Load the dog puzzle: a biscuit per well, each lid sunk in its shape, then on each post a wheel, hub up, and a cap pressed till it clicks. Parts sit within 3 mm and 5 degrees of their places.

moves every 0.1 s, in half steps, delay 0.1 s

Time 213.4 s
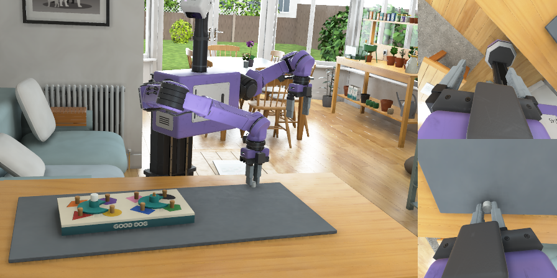C516 R549663686500600500412500452020e476580654 L597614760500600500427500432094e600569844

R473450477
R458440463
R442438449
R426440438e399480488
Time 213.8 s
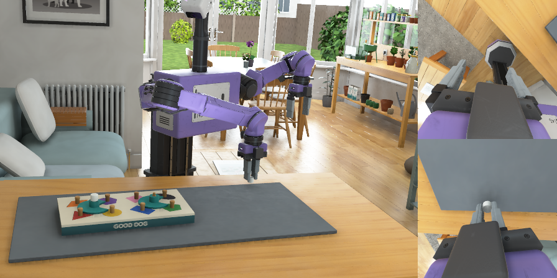C516 R545655683501600500412500452020e467577652 L597614760500600500427500432094e600569844

R411448422e381492490
R398454413e368504495
R391462405501502502500e360514502
R385468403e364522512
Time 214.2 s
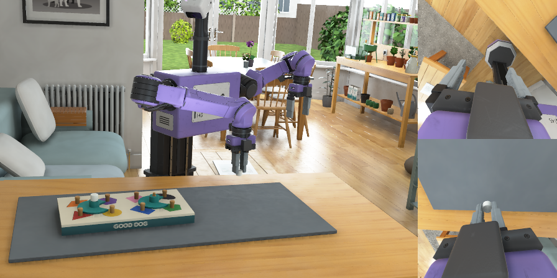C516 R531647671501600500412501452020e447577651 L597614760500600500427500432094e600570844

R385472401e368526521
R384478399e375532529
R383482397e382542534
R383484397
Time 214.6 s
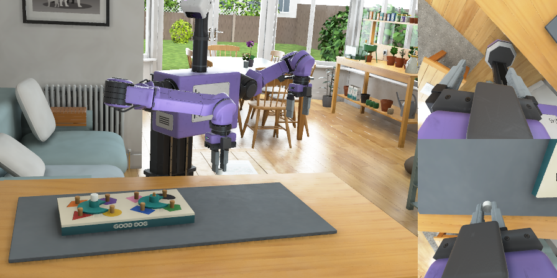C516 R515643657501600501412501452020e431580654 L597614760500600500427500432094e600569844

R381488398
R381490398
R381492398499502503500
R384496399
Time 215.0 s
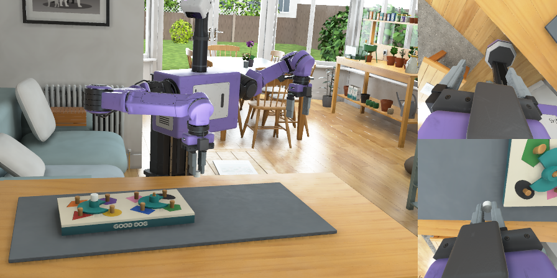C516 R494640639501600501412501452020e411589662 L597614760500600500427500432094e600569844

R393498406
R404500417
R421502431
R433504444
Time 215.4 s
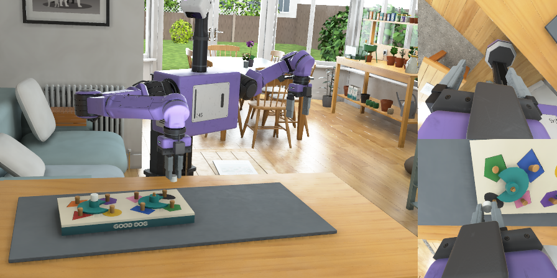C516 R479640626501600501412501453020e406593667 L597614760500600500427500432094e600569844

R449506456
R460510467
R473512477
R483516485
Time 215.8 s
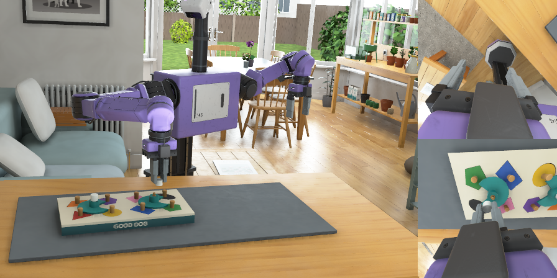C516 R469641618500600500412501453020e403595669 L597614760500600500427500432094e600569844

R492516492
R497516497
R499512498
R500508500
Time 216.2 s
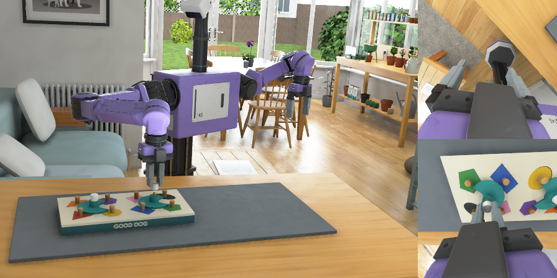C516 R468643616500600500412500453020e403595669 L597614760500600500427500432094e600569844

R500504500
hold
hold
hold
